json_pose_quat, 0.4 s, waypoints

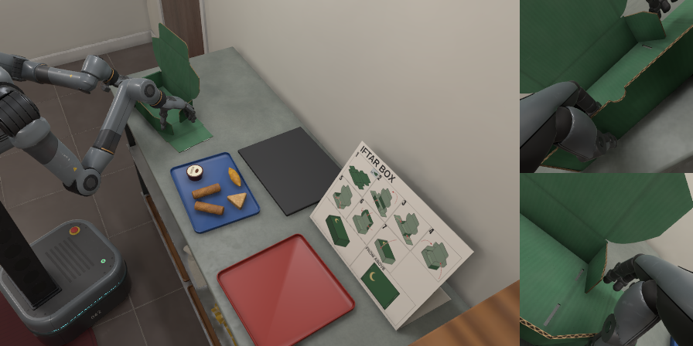R 558 -244 53, 0 -1 -100, 99 -17 0, 89, tips 16 -7 123, 28 99 125, 6 99 125, -17 99 121. L 532 -19 27, 1 -1 -100, -96 28 -1, 0, tips 16 -39 123, 24 -53 125, 6 -52 124, -13 -49 121. Base. Camera -158 -1345 1128, 50 47 -73, 69 -73 0
{"right": {"position": [0.558, -0.244, 0.053], "rotation": [0.002, 0.766, 0.643, -0.004], "gripper": 0.089, "thumb": [0.016, -0.007, 0.123], "index": [0.028, 0.099, 0.125], "middle": [0.006, 0.099, 0.125], "ring": [-0.017, 0.099, 0.121]}, "left": {"position": [0.532, -0.019, 0.027], "rotation": [0.001, -0.599, 0.800, -0.005], "gripper": 0.000, "thumb": [0.016, -0.039, 0.123], "index": [0.024, -0.053, 0.125], "middle": [0.006, -0.052, 0.124], "ring": [-0.013, -0.049, 0.121]}, "base": [0.000, 0.000, 0.000]}

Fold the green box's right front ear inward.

{"right": {"position": [0.580, -0.209, 0.053], "rotation": [0.003, 0.770, 0.638, -0.003], "gripper": 0.096, "thumb": [0.017, -0.019, 0.120], "index": [0.030, 0.106, 0.124], "middle": [0.006, 0.107, 0.125], "ring": [-0.018, 0.107, 0.121]}, "left": {"position": [0.530, -0.017, 0.021], "rotation": [0.000, -0.601, 0.799, -0.003], "thumb": [0.022, -0.073, 0.106], "index": [0.022, -0.033, 0.115], "middle": [0.006, -0.045, 0.120], "ring": [-0.012, -0.042, 0.117]}}
